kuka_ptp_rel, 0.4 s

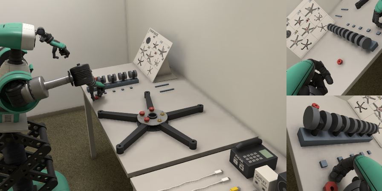R joints 115 9 -116 97 63 -41 66, 497 135 18, -1 2 -100, 76 65 1, 45, tips 15 17 124, 23 77 125, 7 77 125, -10 40 66, -21 39 59. L joints 111 123 -80 124 104 -69 -14, 356 462 182, 1 1 -100, -97 26 -1, 21, tips 17 -22 107, 17 -72 108, 7 -44 75, -9 -40 66, -22 -39 60. Torso joints 167. Base. Camera 137 -1650 954, 31 83 -46, 93 -37 -3

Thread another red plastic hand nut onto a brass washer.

R: PTP_REL {A1 -0.03, A2 -0.18, A3 0.06, A4 -0.35, A5 0.27, A6 0.03, A7 -0.27}
R: GRIP(34.6)
R: SET_thumb({thumb_x -0.2, thumb_y 5.8, thumb_z 0.0})
R: SET_index({index_x 0.0, index_y -4.9, index_z 0.0})
R: SET_middle({middle_x 0.0, middle_y -5.1, middle_z 0.0})
